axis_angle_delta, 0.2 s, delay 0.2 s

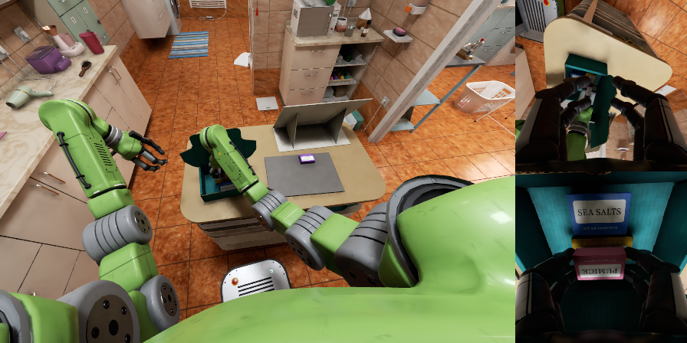R 564 25 927, 10 0 -100, 2 100 0, 65, tips 19 -42 147, 18 39 146, -18 39 146, -18 -42 147. L 561 246 1097, 10 -38 -92, 96 27 -1, 29, tips 19 23 146, 18 -23 147, -18 -23 146, -18 23 146. Base. Head -14 57. Camera 103 -15 1605, 53 -13 -84, -24 -97 0

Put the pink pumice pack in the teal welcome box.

right position: -0.1 0.0 -2.8; rotation: 0.51 -0.86 0.06 0.2; gripper: 5.2; thumb: 0.0 0.0 0.0; index: 0.0 -0.1 0.0; middle: 0.0 -0.1 0.0; ring: 0.0 0.1 0.0
left position: 0.0 0.0 0.0; rotation: 0.97 -0.22 -0.07 0.1; gripper: 3.0; thumb: 0.0 0.0 0.0; index: 0.0 0.0 -0.1; middle: 0.0 0.0 0.0; ring: 0.0 0.1 -0.1
base: 0.0 0.0 0.0
